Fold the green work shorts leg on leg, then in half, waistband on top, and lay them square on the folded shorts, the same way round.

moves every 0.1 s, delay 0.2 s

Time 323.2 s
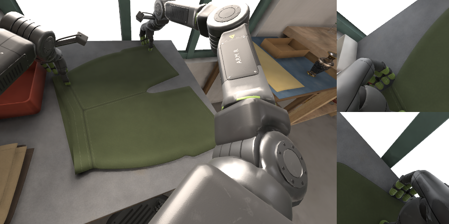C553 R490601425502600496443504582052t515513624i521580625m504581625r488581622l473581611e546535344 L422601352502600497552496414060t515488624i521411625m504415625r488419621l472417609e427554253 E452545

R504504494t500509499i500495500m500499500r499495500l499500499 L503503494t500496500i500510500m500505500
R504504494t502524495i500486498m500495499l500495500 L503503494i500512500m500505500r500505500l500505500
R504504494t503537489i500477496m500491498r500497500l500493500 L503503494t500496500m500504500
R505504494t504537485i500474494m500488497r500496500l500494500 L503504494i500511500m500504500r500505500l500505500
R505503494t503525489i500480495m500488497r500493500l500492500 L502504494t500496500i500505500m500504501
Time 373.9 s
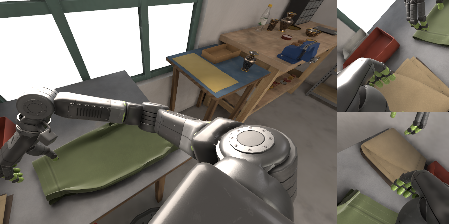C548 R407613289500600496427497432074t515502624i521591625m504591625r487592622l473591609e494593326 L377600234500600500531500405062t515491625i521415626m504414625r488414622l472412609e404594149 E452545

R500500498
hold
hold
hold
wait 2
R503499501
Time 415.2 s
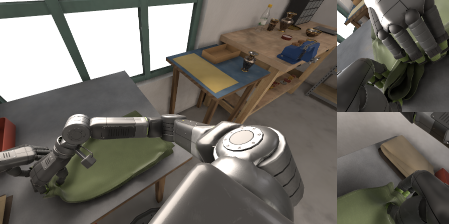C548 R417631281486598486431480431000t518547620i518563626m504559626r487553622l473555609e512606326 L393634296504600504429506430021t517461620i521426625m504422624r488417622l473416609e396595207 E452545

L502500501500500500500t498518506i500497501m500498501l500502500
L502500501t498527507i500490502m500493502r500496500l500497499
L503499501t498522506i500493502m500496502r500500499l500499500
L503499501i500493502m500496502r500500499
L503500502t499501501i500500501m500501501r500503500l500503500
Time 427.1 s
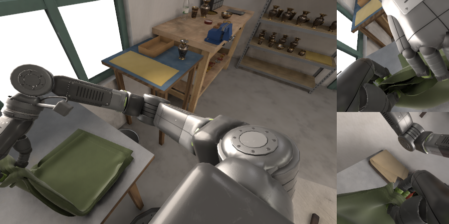C548 R415591278489596474463471412000t518547620i518563626m504559626r487554622l473555609e493587329 L387590289497600491468490406000t519453621i522438626m503441624r488445622l472443609e385571202 E452545

R493499486500496500500 L492499482499496500500 B499499481
R494499487500496501500 L492499483499496500500 B499499482
R495498487500497501500 L494499484500497500500 B500498483
R496498489500497500500 L495498485500497501500 B500498485
R496499490500497500500 L495498487500497501500 B500499486
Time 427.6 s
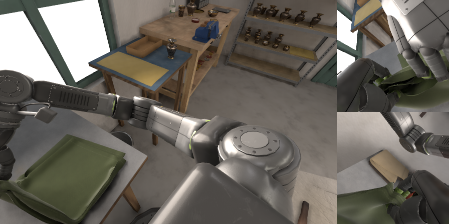C548 R411591271490596473469471409000t518547620i518563626m504559626r487554622l473555609e487586325 L382591280498599490474490404000t519453621i522438626m503441624r488445622l472443609e384572193 E452545

R497499491 L495498489500497500500 B500499488
R497499491500498501500 L496498490e499496489 B500499490
R498498493 L497499492499498500500e499496491 B500499492
R499499495500498500500 L499498493 B500500493
R500499497 L499499495500499500500 B500500494
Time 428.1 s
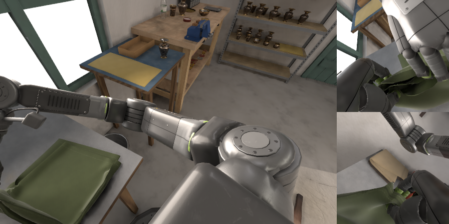C548 R408591266491596473473471408000t518547620i518563626m504559626r487554622l473555609e483585321 L379591274498599490478490403000t519453621i522438626m503441624r488445622l472443609e383571186 E452545

R500499498
R501498499 L500499498 B500500498
hold
hold
hold
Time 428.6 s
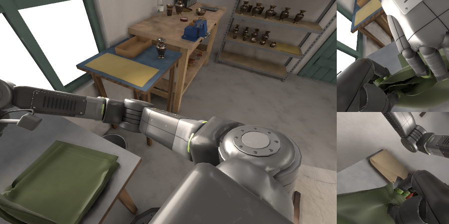C548 R408591265492596473474472408000t518547620i518563626m504559626r487554622l473555609e482584320 L379591272498599490479490403000t519453621i522438626m503441624r488445622l472443609e383571185 E452545

hold
E505501
E523503
E554506
E589510
E619514
E639516
E646517
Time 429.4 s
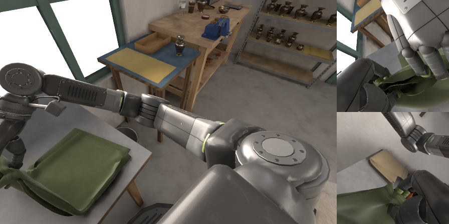C550 R416591281487596474459472414000t518547620i518563626m504559626r487554622l473555609e498584323 L388590293496599490463490408000t519453621i522438626m503441624r488445622l472443609e378570206 E462546

E639516
E617514
E585510
hold
hold
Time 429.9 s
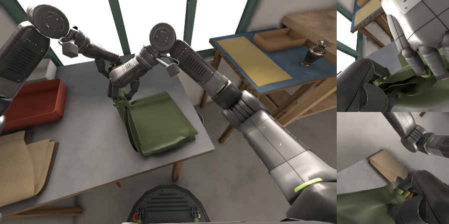C556 R470589324474596489412472461000t518547620i518563626m504559626r487554622l473555609e560582302 L457588351491599495412490454000t519453621i522438626m503441624r488445622l472443609e393568292 E502551

hold
hold
hold
hold
hold
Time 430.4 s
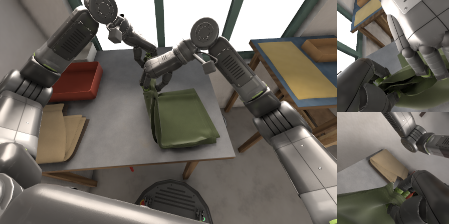C557 R487588328472596493407472477000t518547620i518563626m504559626r487554622l473555609e571581292 L478588357490599497405490470000t519453621i522438626m503441624r488445622l472443609e405568310 E512552

R505499500500500501500 L506499500500500501500
R511499502500500502500 L511499502500500502500
R516500503499500503500 L515499503499500502500
R517500503499500503500 L517499504499500503500
R518501504499501503500 L518501504
R519501504499501504500 L519501504500499503500
R521503504499500504500 L520502505500499503500
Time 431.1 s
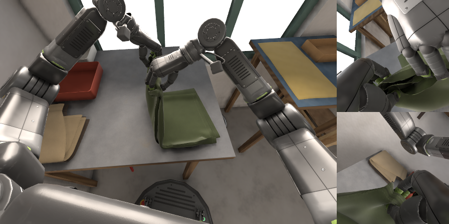C557 R491589330469595493408468477000t518547620i518563626m504559626r487554622l473555609e574583290 L483588359488599495406487470000t519453621i522438626m503441624r488445622l472443609e410567313 E512552

R522504505499500505500 L522502505499499504500
R522504505499500505500 L523504505499500504500
R523505505498501505500 L523504506499500504500
R524506505499501505500 L523506505499500505500
R524508505499500505500 L524508506499499505500
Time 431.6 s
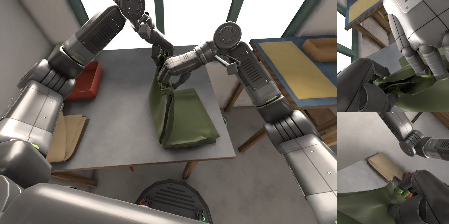C557 R502591333462592491411461478000t518547620i518563626m504559626r487554622l473555609e580586286 L493590362482598494407481469000t519453621i522438626m503441624r488445622l472443609e422566318 E512552

R524510505499500505500 L525510505499499505500
R524513505498500505500 L524513506499499504500
R523515505499501505500 L523515505499500504500
R522516505499501505500 L522516505499500504500
R521517504499501505500 L521517505499499504500
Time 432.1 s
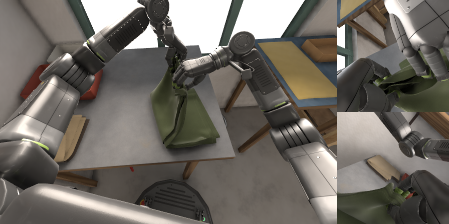C557 R513596336454588489414452480000t518547620i518563626m504559626r487554622l473555609e584590282 L504595365474596491409472469000t519453621i522438626m503441624r488445622l472443609e436565321 E512552

R521517504499501505500 L519517505499499504500
R518518504499500505500 L518517504499499504500
R516517504499500504500 L516517503499500504500
R514517503499501504500 L514517503499499504500
R513517502499501504500 L512517503499499504500
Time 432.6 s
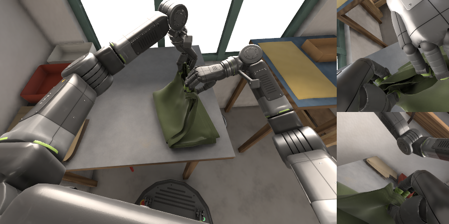C557 R521604338447584488418446482000t518547620i518563626m504559626r487554622l473555609e586593280 L513603367468594488411466469000t519454621i522438626m503441624r488445622l472443609e446565322 E512552

R512517502499501504500 L512517503500499504500
R511515502499500504500 L510516502500500503500
R509515502499500504500 L509515502500500503500
R508514501500500503500 L507514501499500502500
R506513501500501503500 L506512501499499502500
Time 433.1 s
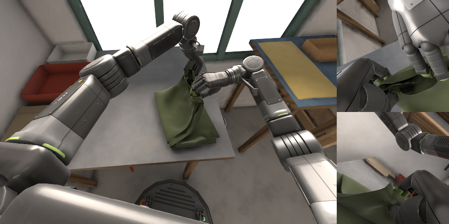C557 R528613340440579487423439484000t518547620i518563626m504559626r487554622l473555609e585595278 L520613369462591486414459469000t519454621i522438626m503441624r488445622l472443609e459566320 E512552

R506511500 L504511500500499502500
R503506499 L503507500
R501501499500500500500
L499499499500500500500
hold
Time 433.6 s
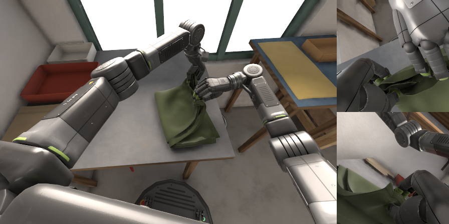C557 R531618340437577487425436485000t518547620i518563626m504559626r487554622l473555609e584596278 L522618369459590485416456468000t519454621i522438626m503441624r488445622l472443609e463567319 E512552

hold
R501501499500500501500 L501501500
R502504500 L502504500
R503507500 L503507500
R503507500500500501500 L502509500500500501500
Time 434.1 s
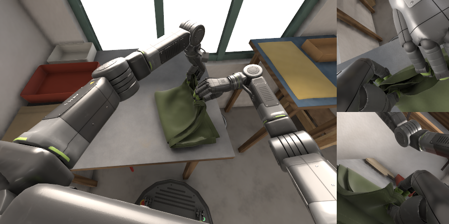C557 R531619341437576487425435484000t518547620i518563626m504559626r487554622l472555609e584596278 L522619370459590485416456468000t519454621i522438626m503441624r488445622l472443609e464567319 E512552

R503508500500500502500 L502509500e510497499
R503508500 L503509500499500501500e511495497
R502507500500500501500 L503507500e511496498
R502506499t502525485i502475490 L502506500t502474485i498523491m501509496e509498497
Rt501518491i502479493m500490496 L501503499501500499500t501479489i498520493m501507497
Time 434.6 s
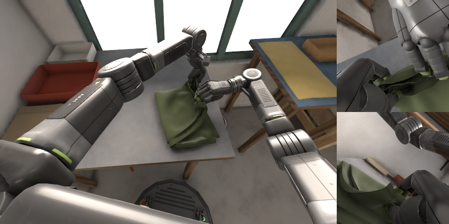C557 R533623341435575487427434485000t518547620i518563626m504559626r487554622l472555609e582596279 L524623370458589484416455469000t519454621i522438626m503441624r488445622l472443609e468566318 E512552

R501500499500500499500t499515493i500481493m500491496 L500500499t500481491i498518494
R500498499500500498500t497509496i496485495m500494497r500500499l500502500 L499499499501500498500t499487494i497514495m501505498r500499500l500499500
R500497500501500497500t497497501i498492498m501498499r500504500l500505500 L500498500501500498500t497501500i498507498m501501500r500496500l500496500
R501497499501501497500t497487503i500499499m501503500r500508500l500506500 L500498499501500498500t496513503i498501499m501497501r500493500l500493500
R501497499501501497500t497489503i500499499m500502500r501506500l500506500 L500497499501500498500t496513503m500498500l500495500
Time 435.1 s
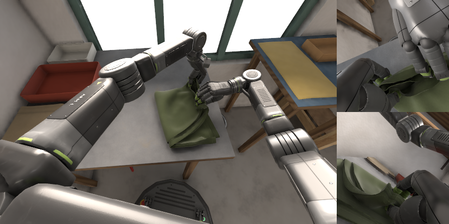C557 R533624341436576487426435484001t518544622i521561626m504558626r487555622l473556609e582595280 L525625370459590485416457468001t518455622i522438626m504441625r488444622l472442609e468567318 E512552

R501498499500500497500t497487501i500504499m500506499r500508500l500508500 L500498499501500498500t497516502i499497499m500494500r500493500l500494500
R500498500t498493501i500502500m500502500r500502500l500504500 L501498499501500498500t498509501i500498500m500498500r500498500l500498500
R500498500500500498500t499490500i500506500m500506500r500506500l500507500 L501499499501500498500t500507500i500495500m500494500r500495500l500494500
R501497499501500497500t500498500i500503500m500502500r500502500l500503500 L500498500501500498500t501501500i500497500m500498500r500497500l500497500
R501497499501500497500t501497500i500506500m500506500r500506500l500506500 L501498499501500497500t501503500i500494500m500495500r500494500l500494500
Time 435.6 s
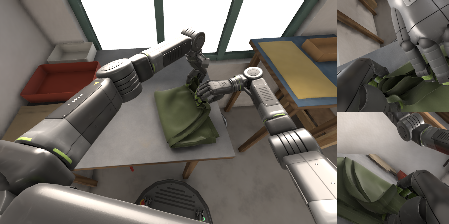C557 R534624342439578487423438484020t514528625i521563625m504563625r487563622l473565609e583595279 L526625371462591486414459468021t514473625i521437625m504436625r488437622l472435609e466567319 E512552

R501497499501500497500t501501500i500502500m500502500r500502500l500502500e504495501 L501498499t500501500i500497500m500498500r500497500l500497500
R501498500501500496500t501496500i500506500m500506500r500506500l500506500e505494501 L501499499501500497500t500505500i500494500m500494500r500494500l501494500
R501497500502500495500t500499500i500502500m500502500r500502500l500502500 L501498500501500496500t500502500i500499500m500498500r500498500l501498500
R501498500502500494500t500494500i500507500m500507500r500507500l500507500 L501499499501500495500t500506500i500494500m500494500r500494500l500494500
R501498499501500493500t500499500i500501500m500502500r500502500l500502500 L501498499502501495500t500502500i500498500m500498500r500498500l500498500
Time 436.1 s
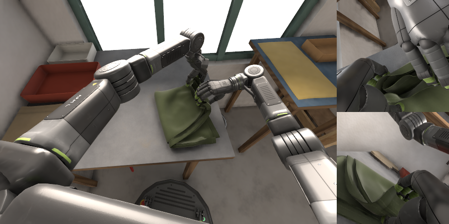C557 R535624342444582489420443483031t515524625i521570625m504569625r487570622l473572609e585594279 L527625371466593488413464467031t515476625i521430625m504430625r487430622l472427609e465568319 E512552

R501498499501500493500t500493500i500506500m500507500r500507500l500507500 L501499499502501495500t500507500i500493500m500493500r500493500l500493500
R501498499501499493500t500498500i500501500m500501500r500501500l500501500 L501498500502500495500t500502500i500499500m500498500r500499500l500499500
R501497500502499494500t500493500i500507500m500506500r500506500l500506500 L502498500502500495500t500507500i500494500m500494500r500494500l500494500
R501497500502499494500t500499500i500501500m500501500r500501500l500501500 L502499500502500495500t500502500i500499500m500499500r500499500l500499500
R501498500502500493500t500494500i500507500m500506500r500507500l500506500 L502499500502501495500t500507500i500493500m500493500r500493500l500493500
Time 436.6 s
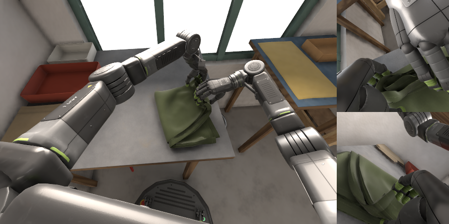C557 R536623342454588490414453481043t515518625i521576625m504576625r487576622l473578609e587592279 L528624371474596491410473467043t515482625i521424625m504424625r487424622l472422609e459571319 E512552

R501498500501500493500t500499500i500501500m500501500r500502500l500501500 L502499499502501495500t500501500i500499500m500498500r500498500l500498500
R502498500501500493500t500493500i500507500m500507500r500507500l500506500 L503498500502500495500t500506500i500493500m500493500r500493500l500494500
R502498499501500494500t500499500i500501500m500501500r500501500l500501500 L502499500502500495500t501502500i500498500m500499500r500498500l500499500
R502498499502500494500t500493500i500506500m500507500r500506500l500507500 L503499500501500495500t501507500i500493500m500493500r500493500l500494499
R502498500502500494500t500493500i500507500m500507500r500507499l500506499 L503499500501501495500t500507500i500494500m500494500r500494500l501496500
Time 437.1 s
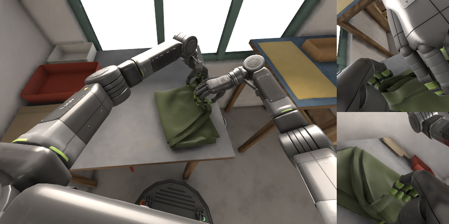C557 R538623343463593492409463480055t515512625i521582625m504582625r487583622l473584610e589591280 L530624372481598494408480467055t514488625i521418625m504417625r487417622l472415610e457573319 E512552

hold
L500498499501500498500
Ri500501500r500501500l500501500 Ll500499499
Ll499497499
hold
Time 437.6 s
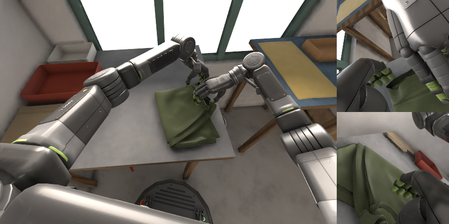C557 R539623343469595494407469480070t515504625i521589625m504589625r487590621l473591608e590590280 L531624372487599495407486467069t515496625i521411625m504411625r487411622l473412609e455574319 E512552

hold
R499500499500499498500 L500501499
R499502499501499497500 L502502498501500498500
R499503499501500496500 L504503498501500497500
R500504499501501495500 L504503499501500496500
R500504500501500495500 L505502499502500496500
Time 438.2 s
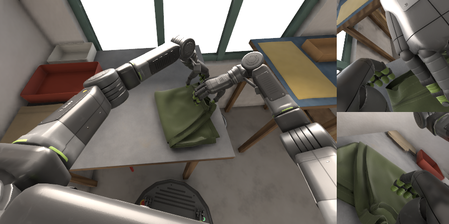C557 R539624343472596494407471479070t515504625i521589625m504589625r487590621l473591609e589589280 L532625372489599496406488467070t515496625i521411625m504411625r487410622l473411609e455575319 E512552

R501504500501500495500 L505502499502500496500
R501504500502500494500 L506501500502500496500
R502504500502500494500 L507501500501500497500
R503503501502500494500 L510500501501500497500
R505502502501500494500 L511500502501500497500
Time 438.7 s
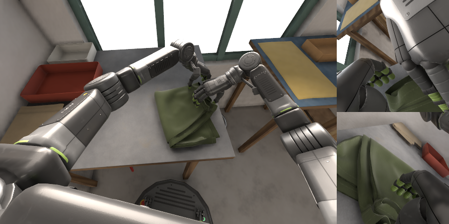C557 R540627343482598496404481479070t515504625i521589625m504589625r487590621l473591609e590589280 L535627372495600499406495467070t515496625i521411625m504411625r487410622l473411609e454578318 E512552

R508501502501500495500 L511500502501500497500
R511501503501500495500 L512500502501500497500t500499500i500501500m500501500r500501500l500499500
R515501503501500496500 L512500503501500498500t501496500i500503500r500506500l500504500
R517500504501500496500t500501500i500499500m500499500r500499500l500499500 L514500503501500497500t500499500i500502500m500502500r500502500l499500500
R519500504501500496500t500502500i500498500r500494500l500495501 L516499503502500497500t501495500i500503500r500504500l500503500
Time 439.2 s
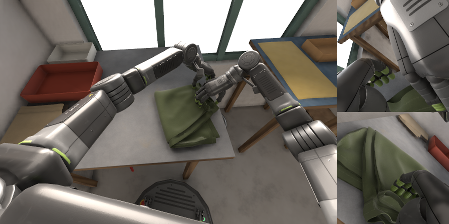C557 R544628345489599498403489478070t515504625i521589625m504589625r487590621l473591609e590587281 L541628374499600500406499467069t515496625i521411625m504411625r487411622l473410609e458578317 E512552

R518500505501500496500t501511500i500494500m500497500 L517500503501500497500t501486500i500508500m500505500r500504500l500503500
R519500505501501497500t500502500i500498500m500498500r500499500l499502499 L516499503501500497500t500499500i500501500m500501500r500501500l500501500e520492498
R520500505501501497500t500509500i500494500m500496500r500496500l499500499 L513500503501500497500t500491500i500506500m500504500r500505500l500504500e517492498
R520500505501501497500t500498500i500499500m500498500r500501500l500500499 L509499502502500497500t499505500i500498500m500501500r500498500l500498500e510494499
R518499504501501497500t500499500m500498500r500499500l499504499 L505498501e505496499
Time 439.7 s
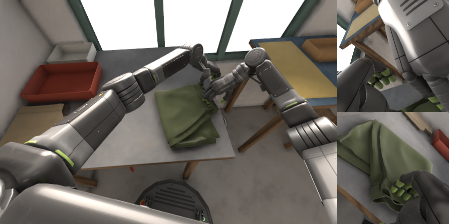C557 R553629348495600499402495479062t515510625i521586625m504587625r487586621l473584611e592585282 L549628376504600501406504467056t515488625i521417625m504415625r487416622l472414609e467576316 E512552

R514499503500501497500m500499500l499505498 L501497500501500498500e500497501
R510499501500501497500 L500495499e498497502
R506497500500501497500 L499492499e496495502
R505494498501502498500l500498500 L499490499501500499500e497494503
R504490498501503498500l499503499 L498488499e496494503
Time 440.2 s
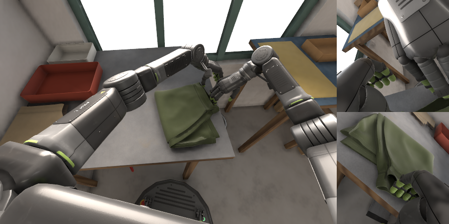C557 R561629349499600500402499481061t515509625i521585625m504585625r487585621l473584611e593582282 L551627376507600502406508467059t515491625i521416625m504416625r487415622l472413609e468574316 E512552

R504488497l499504498 L498487499
R503486497500503499500 L498486499
R503484497500503499500l499505498 L499485500500500499500
R503483497 L499484500
R502482497500502499500 L498484500
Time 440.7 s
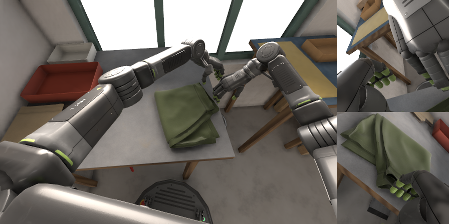C557 R564624349502600500401502486061t515509625i521585625m504585625r487585621l474583611e597581280 L551621377508600503406509467059t515491625i521416625m504416625r487415622l472413609e466571318 E512552

R501482498500502499500 L498484499
R501482498500502498500 L498485500500500499500
R501483497500502499500 L498485500
R500483496500502499500 L498485500
R500485497 L499486500
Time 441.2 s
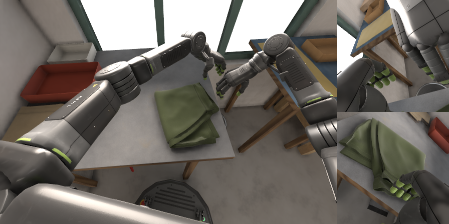C557 R565616348504600500401504488061t515509625i521585625m504585625r487585621l474583611e599579280 L551615377509600503406510467059t515491625i521416625m504416625r487415622l472413609e465569319 E512552

R499486497500501499500 L499488500
R500491498
R499495499 L498496499
hold
hold
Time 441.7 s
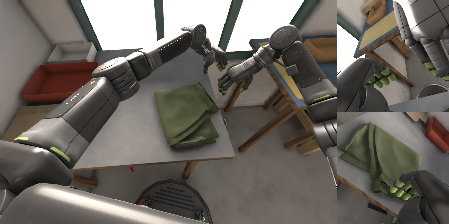C557 R565611347505600500401505490061t515509625i521585625m504585625r487585621l474583611e601577280 L551610378509600503406510467059t515491625i521416625m504416625r487415622l472413609e464567319 E512552

hold
B497502500
B487508499
L498498498501500499500 B474516499
L496496496501500499500 B461524499
B453529499
